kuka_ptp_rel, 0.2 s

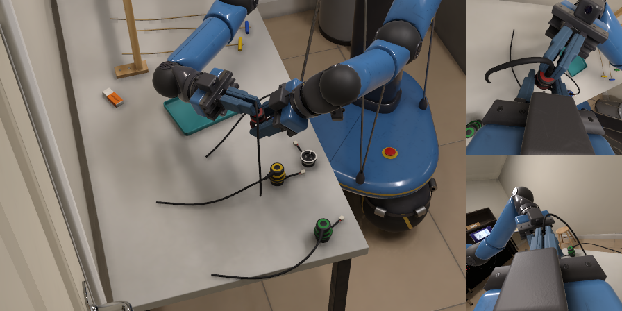R joints -3 47 51 101 -78 -71, 718 34 229, 13 97 22, 97 -8 -23, 8. L joints -1 53 66 47 -105 -45, 706 46 175, 9 -71 -70, -92 -33 22, 37. Torso joints 493. Camera 1650 583 1311, -56 -36 -75, -50 87 -4

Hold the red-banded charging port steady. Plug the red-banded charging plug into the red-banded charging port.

R: PTP_REL {A1 -0.08, A2 -0.67, A3 0.42, A4 0.00, A5 0.52, A6 -0.37}
R: GRIP(0.1)
L: GRIP(0.0)
